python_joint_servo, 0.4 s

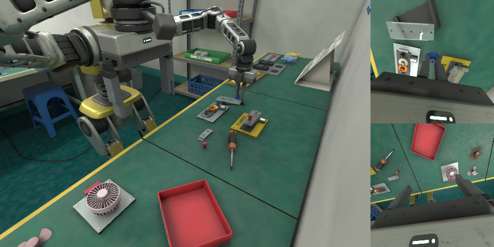R joints 119 50 -95 88 -72 108 -136, 453 -273 314, 0 0 -100, -7 -100 0, 110. L joints 106 55 -119 97 -83 74 -54, 458 301 83, 0 1 -100, 100 -5 0, 14. Torso joints 377. Base. Camera 709 -515 485, -46 68 -56, 83 55 -1
right.servo_j([2.072, 0.866, -1.650, 1.535, -1.249, 1.881, -2.366])
right.gripper.move(0.110)
left.servo_j([1.845, 0.967, -2.069, 1.699, -1.454, 1.286, -0.944])
left.gripper.move(0.014)
torso.move(0.377)
base.move(0.000, 0.000, 0.000)

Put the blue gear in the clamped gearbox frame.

right.servo_j([2.073, 0.866, -1.650, 1.534, -1.249, 1.881, -2.366])
left.servo_j([1.903, 0.934, -2.096, 2.045, -1.507, 1.259, -0.572])
left.gripper.move(0.000)
